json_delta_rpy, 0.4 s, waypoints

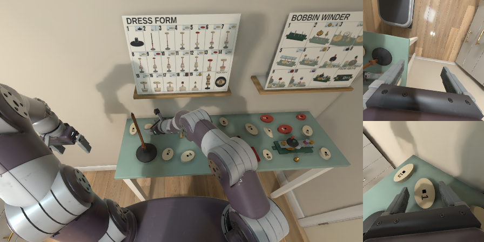R 590 152 42, 50 62 -61, 77 -63 -1, 77. L 342 410 229, 0 0 -100, 0 100 0, 94. Base. Camera 19 -1 783, 63 -3 -78, -4 -100 0

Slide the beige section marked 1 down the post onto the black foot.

{"right": {"position": {"x": 7.4, "y": 8.4, "z": -19.2}, "rotation": {"roll": -0.2, "pitch": -0.2, "yaw": -0.8}}, "left": {"position": {"x": 0.1, "y": 0.0, "z": 0.0}, "rotation": {"roll": 0.1, "pitch": -0.1, "yaw": 0.0}}, "base": {"forward": 0.1, "left": 0.1, "turn_left": 0.0}}
